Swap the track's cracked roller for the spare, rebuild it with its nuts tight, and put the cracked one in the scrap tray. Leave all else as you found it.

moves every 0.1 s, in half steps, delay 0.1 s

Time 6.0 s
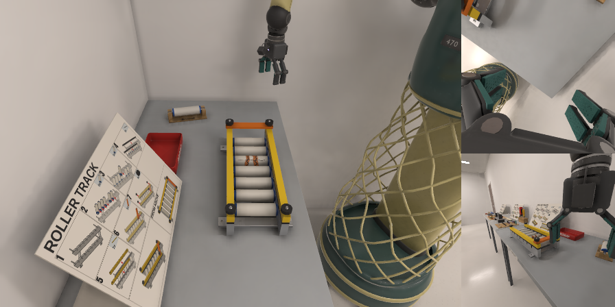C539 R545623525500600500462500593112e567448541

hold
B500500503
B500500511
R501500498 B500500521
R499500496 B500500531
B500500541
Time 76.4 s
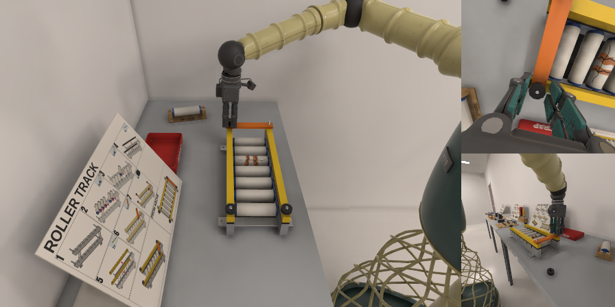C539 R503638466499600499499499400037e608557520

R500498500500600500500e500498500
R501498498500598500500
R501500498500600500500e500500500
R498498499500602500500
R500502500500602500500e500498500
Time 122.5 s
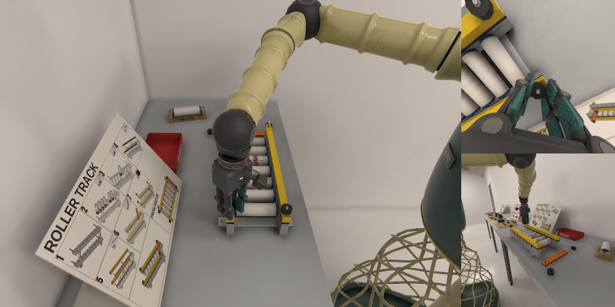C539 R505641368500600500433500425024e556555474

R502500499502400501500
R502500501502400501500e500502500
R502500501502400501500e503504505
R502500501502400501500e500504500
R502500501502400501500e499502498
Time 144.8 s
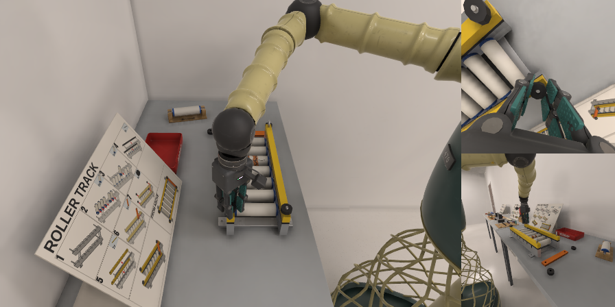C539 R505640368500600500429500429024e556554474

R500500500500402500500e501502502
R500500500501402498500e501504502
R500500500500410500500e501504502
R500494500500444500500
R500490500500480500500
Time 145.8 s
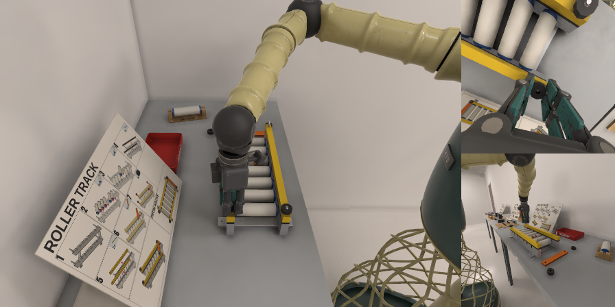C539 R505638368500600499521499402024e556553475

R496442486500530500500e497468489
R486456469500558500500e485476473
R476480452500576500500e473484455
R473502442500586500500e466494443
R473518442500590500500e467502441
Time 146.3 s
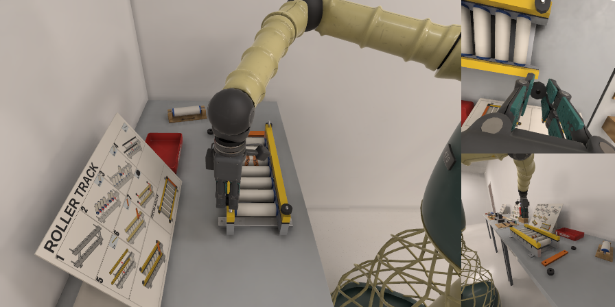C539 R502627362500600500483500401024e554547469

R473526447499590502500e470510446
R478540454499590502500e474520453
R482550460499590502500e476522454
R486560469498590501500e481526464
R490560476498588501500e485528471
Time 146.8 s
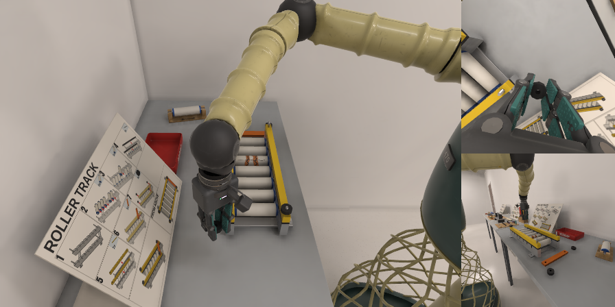C539 R496636348500600501414500448024e546551455

R494564486499590502500e489536480
R496566491500588500500e492536485
R497564495500570500500e494530486
R501560498500548500500e494532490
R501550498499526502500e497530495
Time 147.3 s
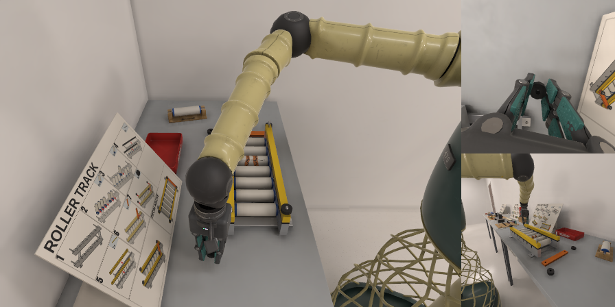C539 R494654344500600501403500525024e542560448

R498540499e497520495
R502528499
hold
hold
hold
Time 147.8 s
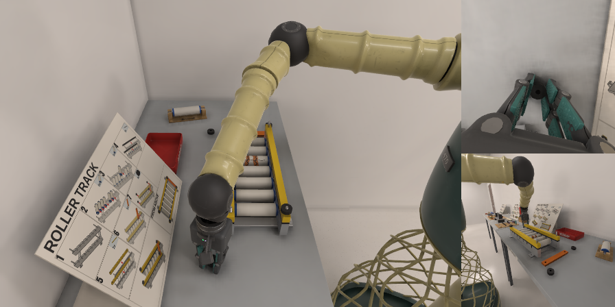C539 R494662344500600501407500536025e542564447

R500502500500500500517
hold
hold
hold
hold
hold
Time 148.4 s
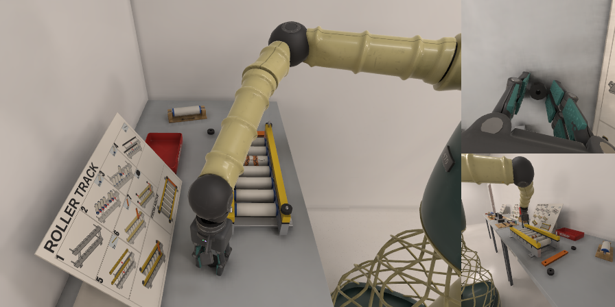C539 R494663344500600501407500536042e542564447

hold
R500476500500502500503
R502450501500508500500e504476509
R511428505500532500500e508460517
R522420510498556499500e510450522
R536418519498572499500e517446534
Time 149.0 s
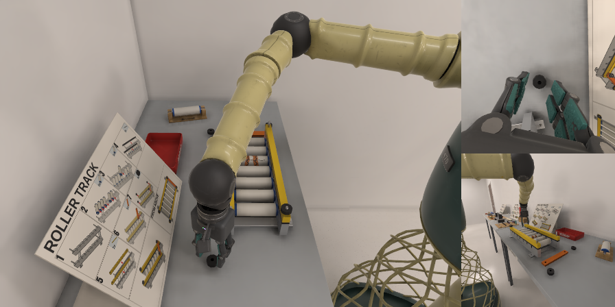C539 R495653345500600501411499546045e543559449

R553426527500578500500e524448546
R569444534501578498500e529454552
R577454536499578498500e531456550
R582468540499578498500e535462553
R584478542499578498500e537470554
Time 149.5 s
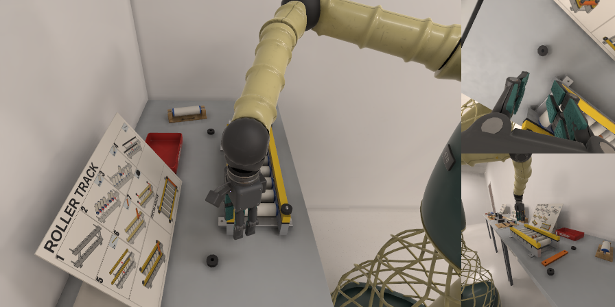C539 R512634354500600500469500595045e550545462

R586484543499580498500e539472555
R587490543501580498500e539478555
R584496542501578498500e538484550
R575504538499576498500e535488545
R557512526499568498500e524496532
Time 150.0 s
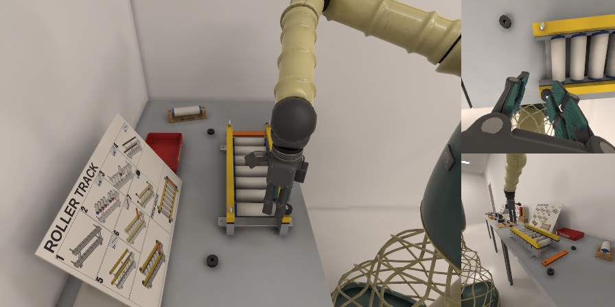C539 R535631366500600500542500591045e560538477

R537518517501554498500e512504518
R518516509501530498500
R505506504501510498500
R502500501
hold
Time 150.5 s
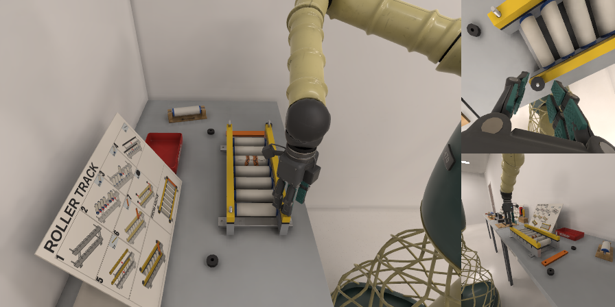C539 R541634369500600500569500572045e564538482

R501502498
R498516499
R498530499
R498532499500498500500e494522500
R498526499
R500514500
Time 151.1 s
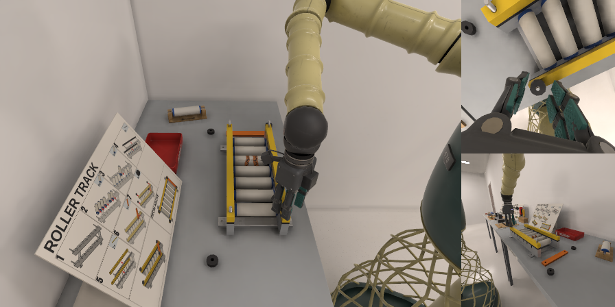C539 R541639369501600500569500573045e562541481

hold
R501500498
R500500500500500500460
R500500500500500500460
R500500500500500500460
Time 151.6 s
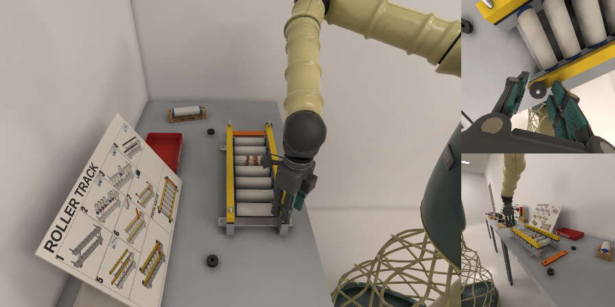C539 R541641369501600500569500573045e562542481

R500500500500500500474
hold
hold
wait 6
R500500500500458500500e500500500
R500500500502414501500e499502502
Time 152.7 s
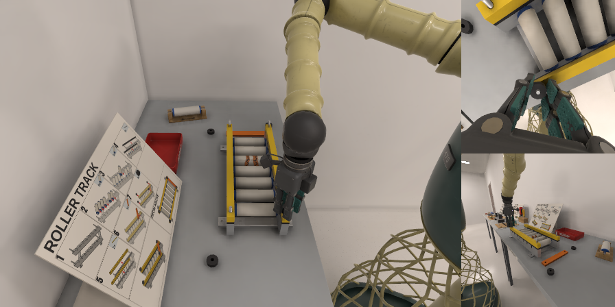C539 R541641369501600500569500573024e562542481

R500500500502398501500
R500500500502398501500e499494498
R500500500502398501500e499498498
R500500500502398501500e499496498
R500500500502398501500e497494495
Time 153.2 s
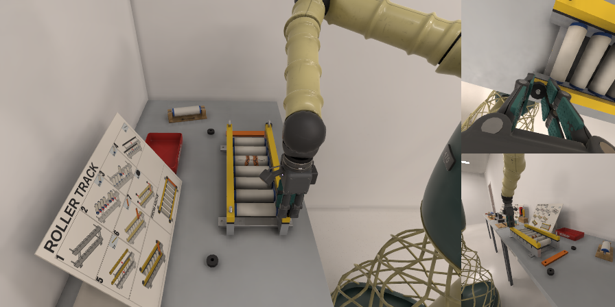C539 R541641369501600500486500599024e562542481

R500500500502396501500e497494495
R500500500501398502500e498496493
R500500500501398502500e499494496
R500500500501396502500e499494496
R500500500501398502500e500496500
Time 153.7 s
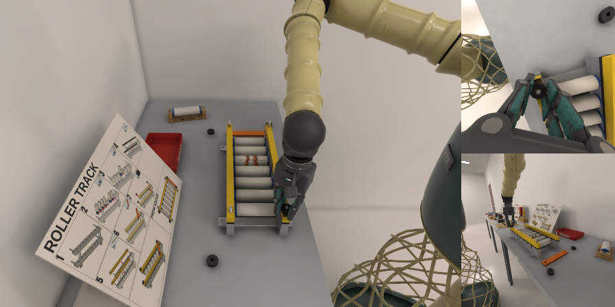C539 R541641369501600500415501553024e562541480

R500500500501398502500e500496500
R500500500501398502500e500494500
R501500498501398502500e499494498
R501500498501398502500e499496498
R500500500499396502500e502496501
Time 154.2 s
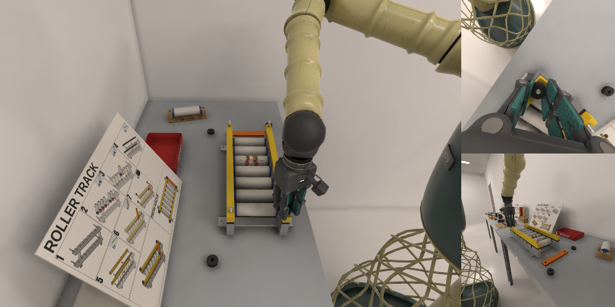C539 R541641369501600500413501451024e562540480

R500500500499398502500e502496501
R500500500499398502500e502498501
R500500500499398502500e502498501
R500500500499398502500e502500501
R500500500499398502500e502498501
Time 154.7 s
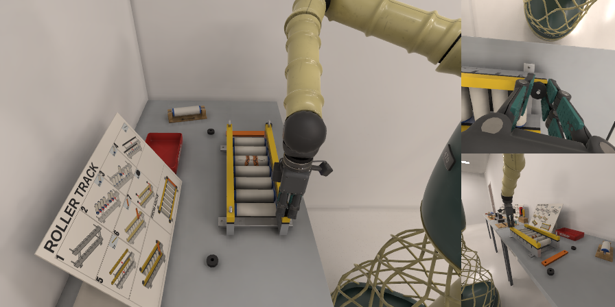C539 R541641369500600500491500400024e562539479

R500500500499398502500e502498501
R500500500499398502500e502498501
R500500500500396500500e501502502
R500500500502404501500e499502502
R500500500502440501500
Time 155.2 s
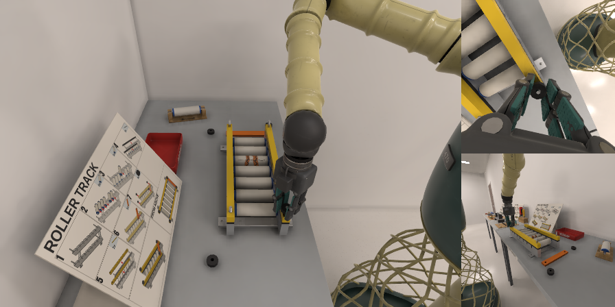C539 R541641369500600499577499437024e562538480

hold
hold
hold
R500500500500500500513
hold
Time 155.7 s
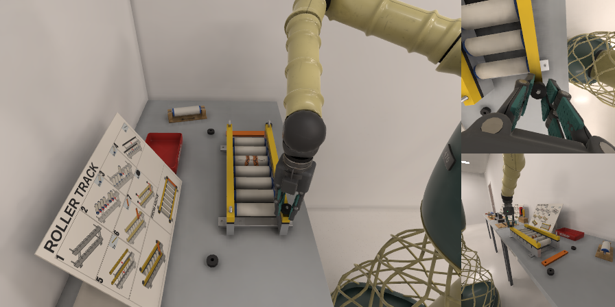C539 R541641369500600499591499459024e562538480

hold
hold
R501500498502522501500
R500500500500562500500e500500500
R500500500499590502500e501504502
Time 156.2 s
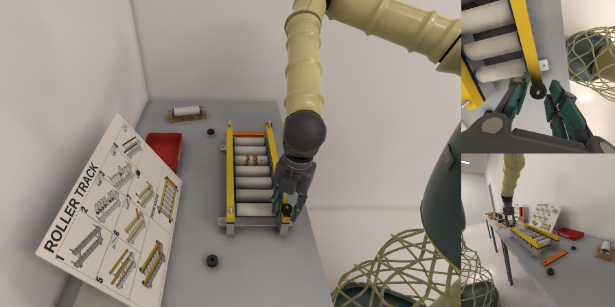C539 R541641369500600500585500448037e562538479

R500500500500598500500e501502504
R500500500498598499500e500502500
R501500498500598500500e499500502
R501500498500598500500e499502502
R500500500500598500500e499502498
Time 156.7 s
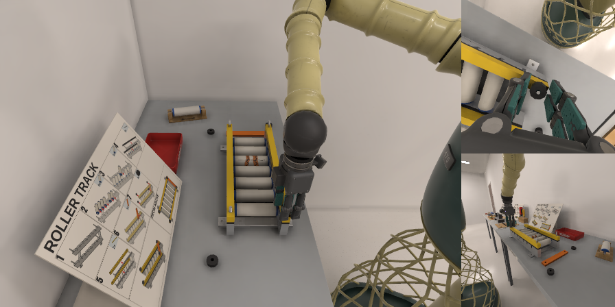C539 R541641369500600500510500401037e562539480

R500500500500600500500e499502502
R501500498498600499500
R501500498498602499500e500502500
R500498500500604500500e501504504
R500500500500604500500e499506502
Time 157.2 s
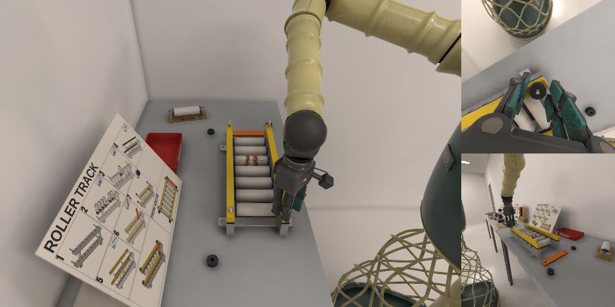C539 R541641369500600500424500434037e562539480

R500500500500604500500e499504502
R500500500500602500500
R500500500500602500500e500500500
R501500498500604500500e499506502
R500500500500604500500e499506502
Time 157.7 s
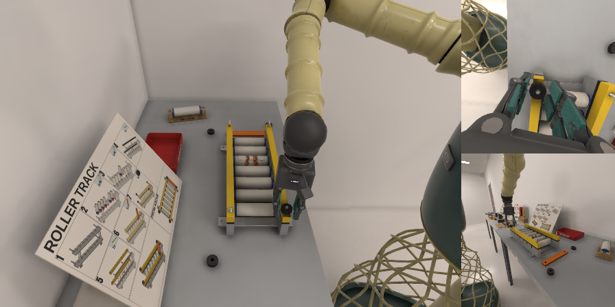C539 R541641369500600501403500526037e562540480

R500498500500604500500
R500500500498604499500e503502505
R501500498498602499500e501506502
R500500500500604500500e499506502
R500498500500604500500e500504500
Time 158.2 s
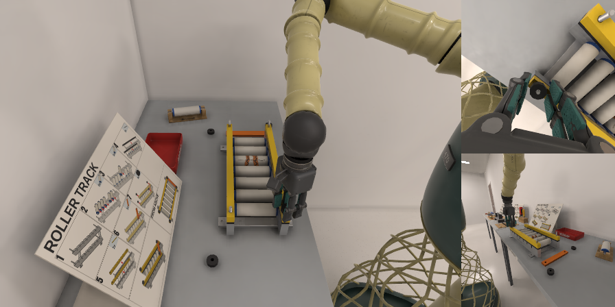C539 R541641369501600500468500595037e562541480

R501500498500604500500e501506504
R500500500500604500500
R500500500498602499500e503502505
R500500500498604501500e504506507
R500500500500604500500e500506500
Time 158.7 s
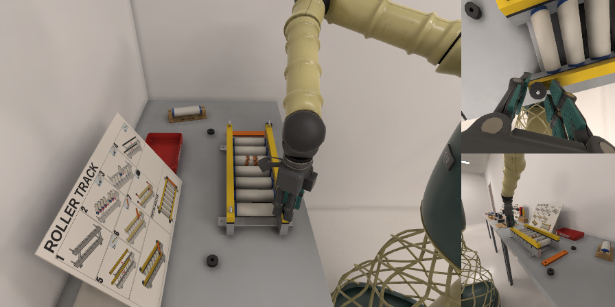C539 R541641369501600500561500579037e562541480

R500500500500594500500
R501500498500554500500e500500500
R501498498500518500500
hold
R500500500500500500463
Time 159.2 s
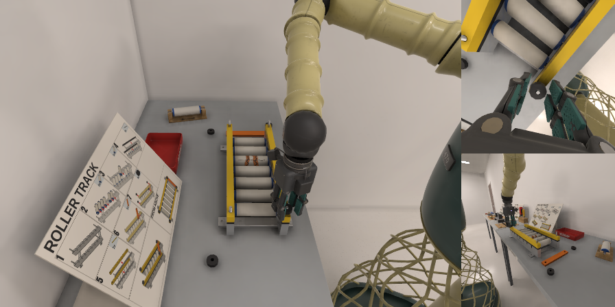C539 R541641369500600500593500535037e562542481

hold
hold
hold
hold
hold
R500500500500456500500e500500500
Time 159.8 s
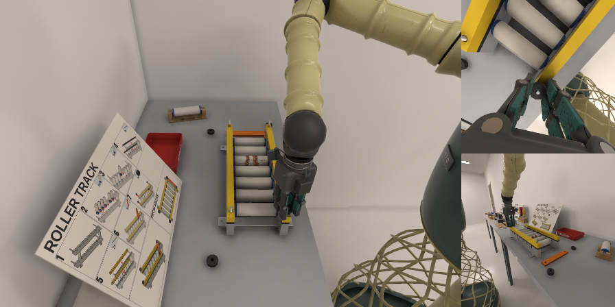C539 R541641369500600500593500536024e562542481

R500500500500412500500e500500500
R500500500500398500500e500498500
R500500500502398501500e499498498
R500500500502396501500e499498498
R500500500502396501500e499496498
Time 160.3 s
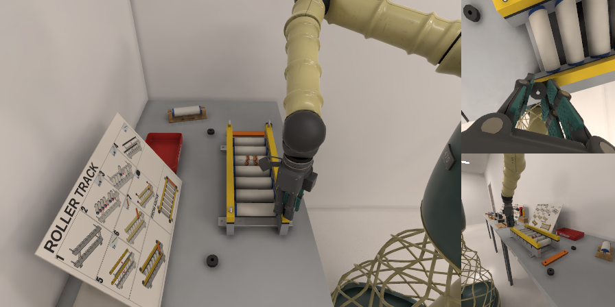C539 R541641369501600500547500588024e562542481

R500500500502396501500e497496495
R500500500502396501500e497498495
R500500500502396501500e497494495
R500500500502396501500e499492498
R500500500501396502500e499494496
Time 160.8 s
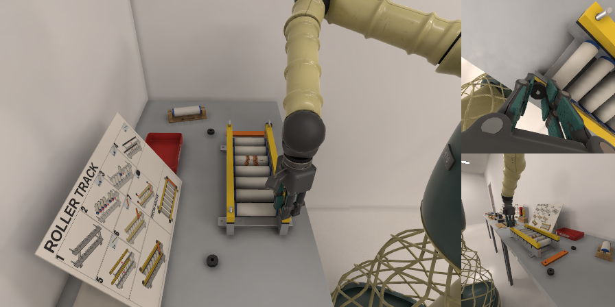C539 R541641369501600500462501592024e562541480

R500500500501396502500e500496500
R500500500501398502500e499496498
R500500500501396502500e500494500
R500500500501396502500e499494496
R500500500501396502500e500498500
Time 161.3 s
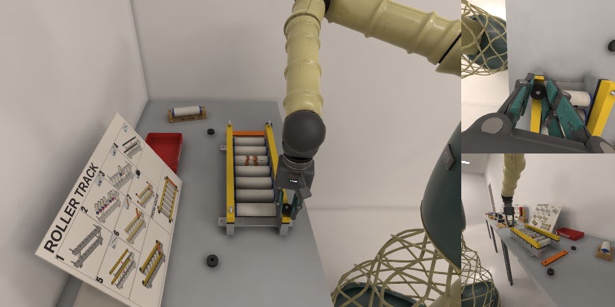C539 R541641369501600500400501510024e562540480

R500500500501398502500e500496500
R500500500501396502500e500496500
R500500500501396502500e500494500
R500498500501396502500e501494502
R500498500499398502500
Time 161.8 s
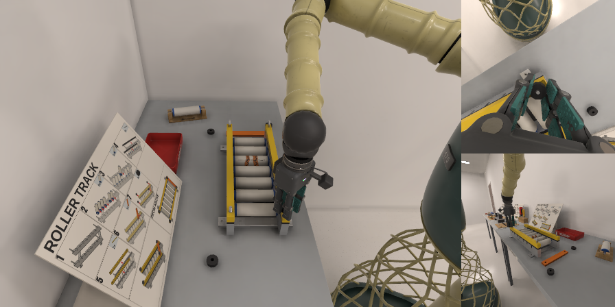C539 R541641369501600500437501423024e562540480

R500498500499402502500e502496501
R500498500499402502500e502500501
R500500500499402502500e503500505
R500500500499402502500e502496501
R500500500499402502500e502496501
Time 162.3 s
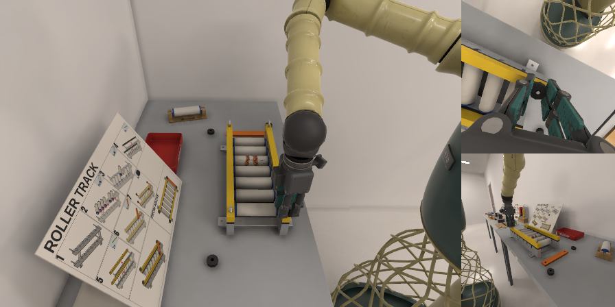C539 R541641369500600500526500403024e562539479

R500498500499402502500e502502501
R500498500499402502500e502500501
R500498500499428502500
R500500500499468502500e501502502
hold
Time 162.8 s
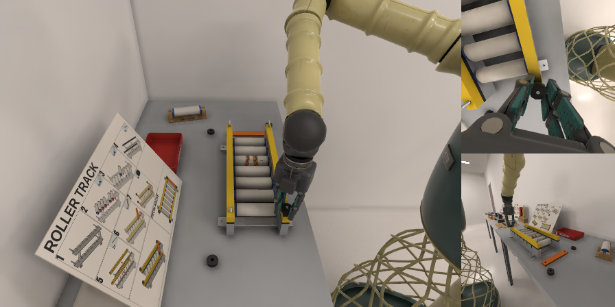C539 R541641369500600500590499456024e562538479

hold
R500500500499500502513
hold
hold
hold
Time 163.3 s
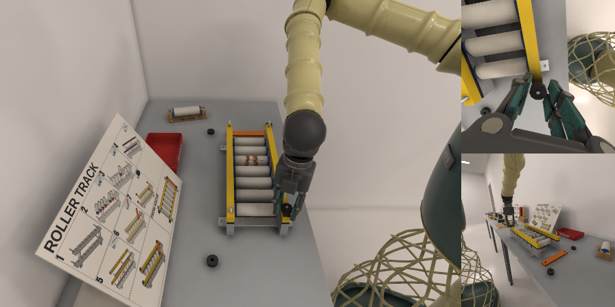C539 R541641369500600499591500459032e562539480

hold
R501498498500526500500
R501498498500566500500e499500498
R500500500500590500500e499504498
R500500500498598499500e501504502
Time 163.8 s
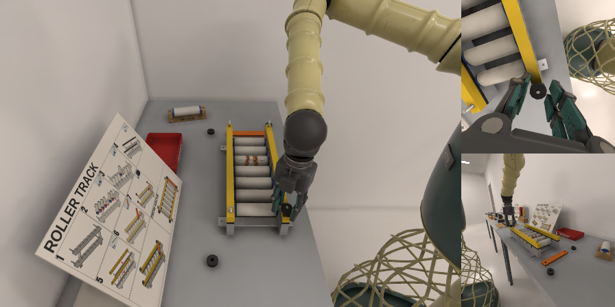C539 R541641369500600500579500439037e562538480

R500500500498598499500e501502502
R500500500500598500500e499502502
R500500500500598500500
R501500498500598500500e498500499
R501500498498598499500e500506500
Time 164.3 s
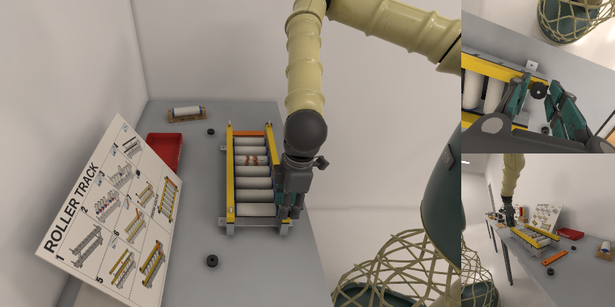C539 R541641369499600500499500400037e562538480

R500500500498602499500e500504500
R500500500500604500500e499500502
R501500498500602500500e498502499
R501500498500602500500e499502502
R500500500500604500500e499504502
